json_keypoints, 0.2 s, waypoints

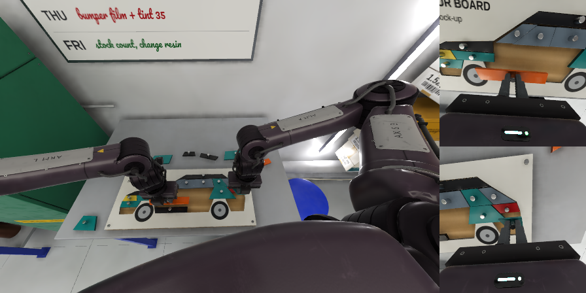R 320 -166 66, 0 0 -100, -26 -97 0, 11. L 363 118 66, 0 0 -100, -27 -96 0, 11. Base. Camera 130 -20 646, 58 -17 -79, -28 -96 0
{"right": {"points": [320.2, -165.5, 185.6, 323.9, -151.0, 65.6, 315.9, -180.4, 65.6]}, "left": {"points": [363.5, 118.1, 186.4, 358.9, 103.2, 66.5, 367.0, 132.7, 66.4]}, "base": [0.0, 0.0, 0.000]}

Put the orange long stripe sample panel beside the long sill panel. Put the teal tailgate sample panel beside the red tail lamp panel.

{"right": {"points": [318.1, -171.7, 176.9, 318.6, -155.6, 57.6, 313.2, -174.8, 56.7]}, "left": {"points": [351.7, 117.8, 177.0, 358.5, 105.1, 57.5, 363.7, 124.4, 57.4]}, "base": [-0.2, 0.0, 0.000]}
